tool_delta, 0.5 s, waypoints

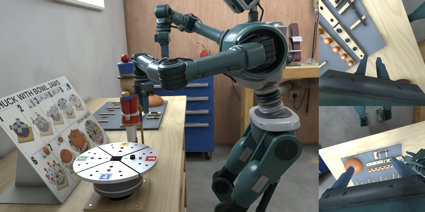R 22 120 1298, 0 100 0, -13 0 -99, 110. L -84 313 1109, 0 100 0, 58 0 -81, 25. Base. Camera 403, -1 26 97, 100 6 0

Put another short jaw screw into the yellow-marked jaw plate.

R500500500500500500500 L502437523501500465500 B500500500
